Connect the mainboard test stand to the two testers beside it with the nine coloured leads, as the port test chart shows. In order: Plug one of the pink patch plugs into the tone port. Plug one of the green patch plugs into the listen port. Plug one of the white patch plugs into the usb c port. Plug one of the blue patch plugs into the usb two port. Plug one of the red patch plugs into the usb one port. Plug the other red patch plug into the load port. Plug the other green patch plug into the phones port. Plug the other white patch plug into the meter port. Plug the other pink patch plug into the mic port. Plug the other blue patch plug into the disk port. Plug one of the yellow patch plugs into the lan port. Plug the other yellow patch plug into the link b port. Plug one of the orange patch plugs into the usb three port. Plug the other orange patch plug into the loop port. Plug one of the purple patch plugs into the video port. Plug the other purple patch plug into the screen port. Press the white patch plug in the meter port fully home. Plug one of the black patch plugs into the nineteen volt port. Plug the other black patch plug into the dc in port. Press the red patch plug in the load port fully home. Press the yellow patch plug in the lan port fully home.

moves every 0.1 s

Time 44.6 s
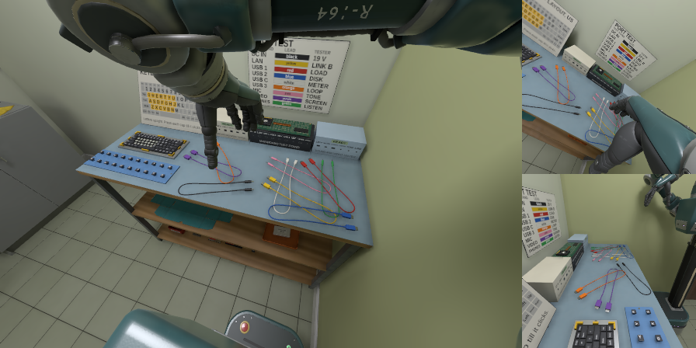C548 R485549316500600500533500595096t515488623i521606624m504606625r487607622l472604602e560499280 E519547

R499500499
B501503500
B504510501
B509521502
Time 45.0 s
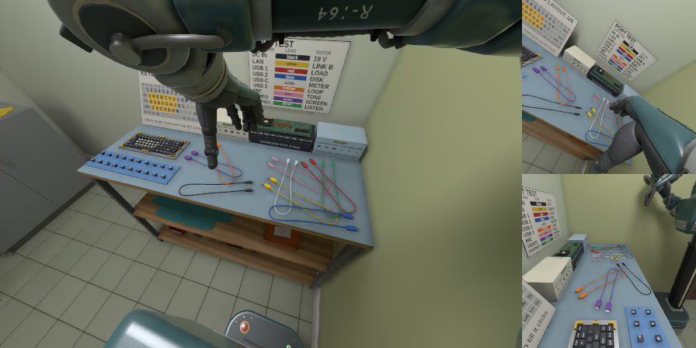C547 R485549316500600500533500595096t515488623i521606624m504606625r487607622l472604602e560500281 E519547

B514532504
B518542505
B521551505
B524557505
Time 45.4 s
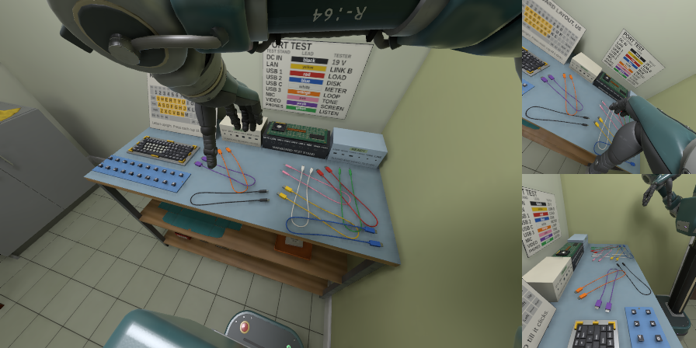C547 R485549316500600500533500595096t515488623i521606624m504606625r487607622l472604602e561500279 E519547

B526561506
B527563507
B527564507
B526564506
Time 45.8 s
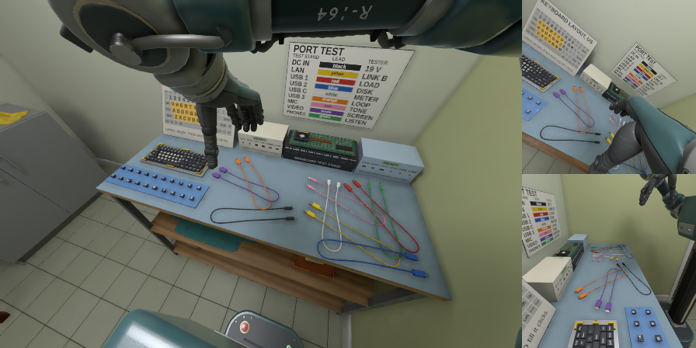C548 R485549315500600500533500595096t515488623i521606624m504606625r487607622l472604602e562500278 E519547

B525561506
B523556506
B521549505
B518541504
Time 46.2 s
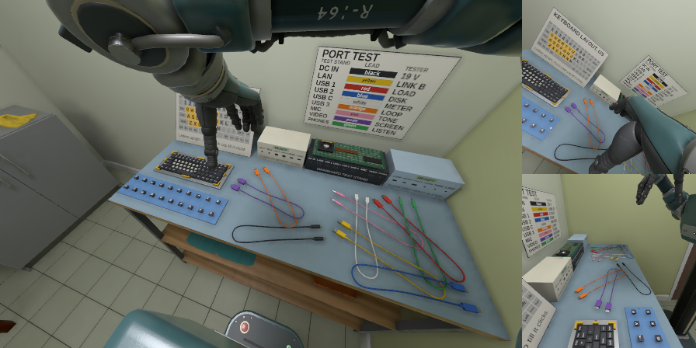C548 R486549315500600499533500595096t515488623i521606624m504606625r487607622l472604602e560499280 E519547

B514531503
B509521503
B504510501
hold
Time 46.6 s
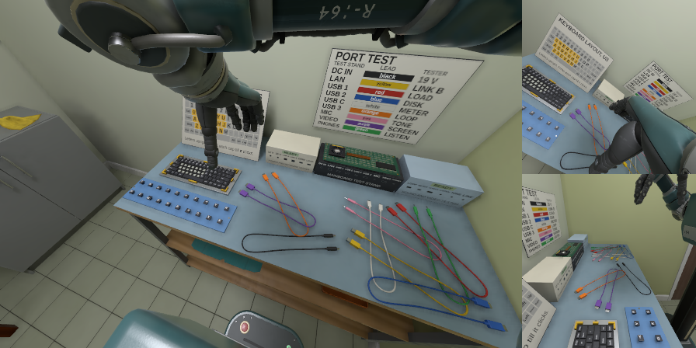C548 R486549315500600499533500595096t515488623i521606624m504606625r487607622l472604602e561499279 E519547

hold
hold
hold
hold
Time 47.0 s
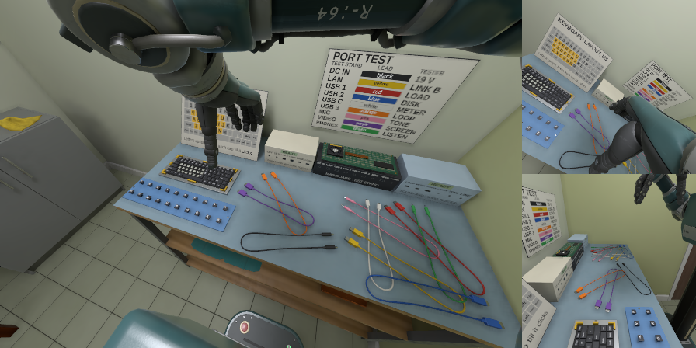C548 R485549316500600500533500595096t515488623i521606624m504606625r487607622l472604602e559500281 E519547

hold
hold
hold
E496500
E476498
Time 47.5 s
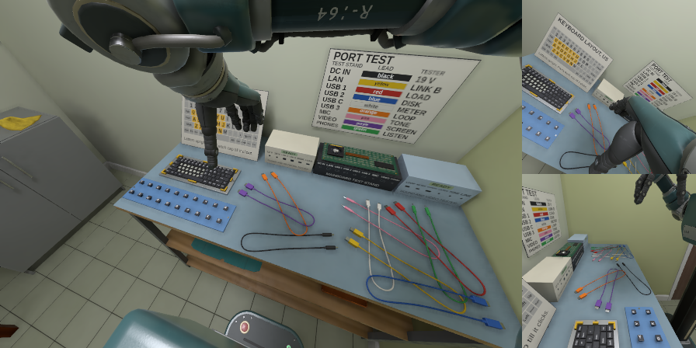C548 R485549315500600500532500595096t515488623i521606624m504606625r487607622l472604602e560500281 E519547

E448495
E422492
E414491
E430493
